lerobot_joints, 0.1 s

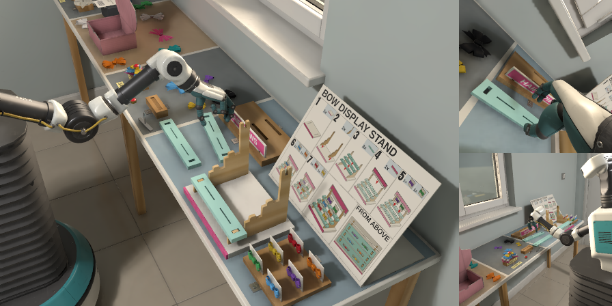R joints 58 -4 70 -21 -80 4, 704 -258 833, 1 -23 -97, 98 -17 5, 56, tips 15 11 124, 24 83 126, 6 82 126, -10 40 66, -22 39 59. Torso joints 207. Base. Camera 180 -1372 1735, 35 68 -64, 89 -46 0
{"j1.pos": 57.5, "j2.pos": -3.9, "j3.pos": 70.3, "j4.pos": -20.7, "j5.pos": -79.9, "j6.pos": 4.1, "grip.pos": 59, "thumb_x.pos": 14.7, "thumb_y.pos": 11.3, "thumb_z.pos": 124.4, "index_x.pos": 23.9, "index_y.pos": 82.7, "index_z.pos": 125.5, "middle_x.pos": 6.3, "middle_y.pos": 82.5, "middle_z.pos": 125.5, "ring_x.pos": -9.7, "ring_y.pos": 40.3, "ring_z.pos": 65.7, "little_x.pos": -21.5, "little_y.pos": 39.3, "little_z.pos": 59.4, "t1.pos": 207.4, "forward.pos": 0.0, "left.pos": 0.0, "turn_left.pos": 0.0}

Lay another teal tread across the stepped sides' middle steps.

{"j1.pos": 56.8, "j2.pos": -4.0, "j3.pos": 69.9, "j4.pos": -20.8, "j5.pos": -78.7, "j6.pos": 4.5, "grip.pos": 59, "thumb_x.pos": 14.5, "thumb_y.pos": 11.0, "thumb_z.pos": 124.4, "index_x.pos": 23.9, "index_y.pos": 82.4, "index_z.pos": 125.5, "middle_x.pos": 6.4, "middle_y.pos": 82.3, "middle_z.pos": 125.5, "ring_x.pos": -9.8, "ring_y.pos": 40.4, "ring_z.pos": 65.3, "little_x.pos": -21.1, "little_y.pos": 39.1, "little_z.pos": 59.4, "t1.pos": 207.4, "forward.pos": 0.0, "left.pos": 0.0, "turn_left.pos": 0.0}
